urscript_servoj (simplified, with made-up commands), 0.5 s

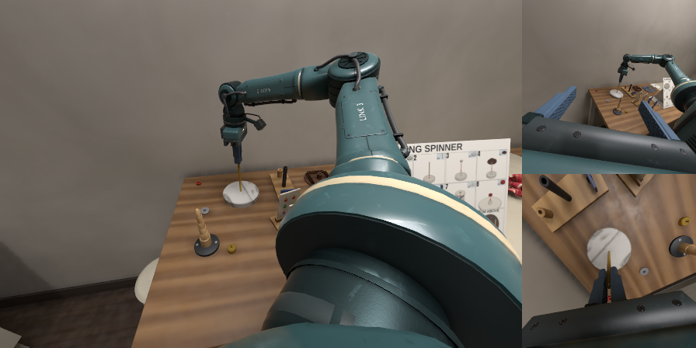R joints -37 120 27 85 -65 79 163, 458 -466 1028, 0 0 -100, -44 90 0, 7. L joints 49 35 9 113 -72 87 -17, 413 189 1266, 27 -95 -14, -96 -27 -3, 110. Torso joints 391. Base. Head -55 35. Camera 80 -72 1337, 48 -67 -57, -81 -58 0
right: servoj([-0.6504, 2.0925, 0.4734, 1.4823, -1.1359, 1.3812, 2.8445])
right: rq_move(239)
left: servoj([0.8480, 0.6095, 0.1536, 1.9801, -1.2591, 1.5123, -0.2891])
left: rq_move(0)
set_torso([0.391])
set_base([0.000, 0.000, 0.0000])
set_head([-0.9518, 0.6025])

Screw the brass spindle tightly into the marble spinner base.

right: servoj([-0.6511, 2.0917, 0.4728, 1.4838, -1.1368, 1.3793, 2.8454])
right: rq_move(209)
left: servoj([0.8489, 0.6095, 0.1532, 1.9798, -1.2591, 1.5124, -0.2886])
set_base([0.000, 0.000, -0.0001])
set_head([-0.9495, 0.6009])
